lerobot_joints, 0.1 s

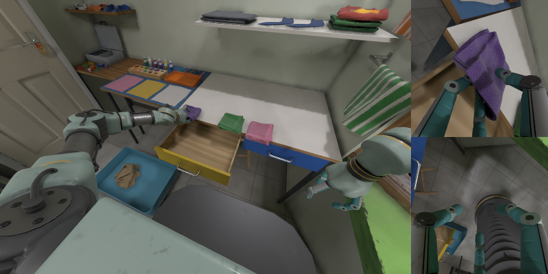R joints 94 58 -98 127 -123 102 37, 393 -265 861, 0 0 -100, -100 0 0, 72, tips 0 -44 146, 38 22 147, -38 22 147. L joints 63 55 -87 84 36 -37 -106, 675 388 760, 79 -1 -61, 61 -1 79, 23, tips 0 41 147, 8 -4 147, -8 -5 147. Torso joints 288. Base. Head 22 48. Camera 99 30 1321, 62 25 -75, 37 -93 0
{"right_j1.pos": 94.1, "right_j2.pos": 58.1, "right_j3.pos": -98.2, "right_j4.pos": 126.5, "right_j5.pos": -123.3, "right_j6.pos": 102.2, "right_j7.pos": 36.7, "right_grip.pos": 50, "right_thumb_x.pos": 0.0, "right_thumb_y.pos": -44.0, "right_thumb_z.pos": 146.2, "right_index_x.pos": 37.9, "right_index_y.pos": 22.0, "right_index_z.pos": 146.7, "right_middle_x.pos": -37.6, "right_middle_y.pos": 21.8, "right_middle_z.pos": 146.6, "left_j1.pos": 63.5, "left_j2.pos": 55.1, "left_j3.pos": -86.9, "left_j4.pos": 84.5, "left_j5.pos": 36.0, "left_j6.pos": -37.2, "left_j7.pos": -105.7, "left_grip.pos": 16, "left_thumb_x.pos": 0.0, "left_thumb_y.pos": 41.0, "left_thumb_z.pos": 147.0, "left_index_x.pos": 7.8, "left_index_y.pos": -4.4, "left_index_z.pos": 147.2, "left_middle_x.pos": -7.6, "left_middle_y.pos": -4.5, "left_middle_z.pos": 147.1, "t1.pos": 287.9, "forward.pos": 0.0, "left.pos": 0.0, "turn_left.pos": 0.0, "pan.pos": 21.9, "tilt.pos": 48.0}

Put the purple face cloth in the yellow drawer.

{"right_j1.pos": 94.1, "right_j2.pos": 58.1, "right_j3.pos": -98.2, "right_j4.pos": 126.5, "right_j5.pos": -123.3, "right_j6.pos": 102.2, "right_j7.pos": 36.7, "right_grip.pos": 51, "right_thumb_x.pos": 0.0, "right_thumb_y.pos": -44.2, "right_thumb_z.pos": 146.2, "right_index_x.pos": 38.5, "right_index_y.pos": 22.3, "right_index_z.pos": 146.4, "right_middle_x.pos": -37.6, "right_middle_y.pos": 21.6, "right_middle_z.pos": 146.7, "left_j1.pos": 63.4, "left_j2.pos": 55.1, "left_j3.pos": -86.9, "left_j4.pos": 84.5, "left_j5.pos": 36.0, "left_j6.pos": -37.2, "left_j7.pos": -105.7, "left_grip.pos": 4, "left_thumb_x.pos": 0.0, "left_thumb_y.pos": 40.5, "left_thumb_z.pos": 147.2, "left_index_x.pos": 2.8, "left_index_y.pos": -1.4, "left_index_z.pos": 147.2, "left_middle_x.pos": -2.6, "left_middle_y.pos": -1.5, "left_middle_z.pos": 147.1, "t1.pos": 287.9, "forward.pos": -0.2, "left.pos": 0.0, "turn_left.pos": 0.0, "pan.pos": 21.8, "tilt.pos": 48.0}
